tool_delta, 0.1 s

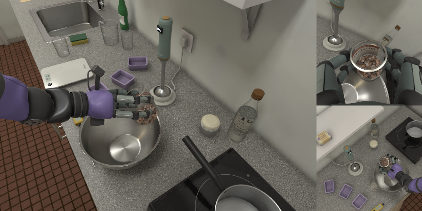R -39 405 372, 82 39 41, 56 -46 -69, 58, tips 19 -37 146, 18 37 146, -18 40 146, -18 -40 146. Camera 1432, 1 75 67, 100 -2 0

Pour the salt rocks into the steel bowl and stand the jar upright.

R476493475503505477485t500525494i500461486m500460488r500540489
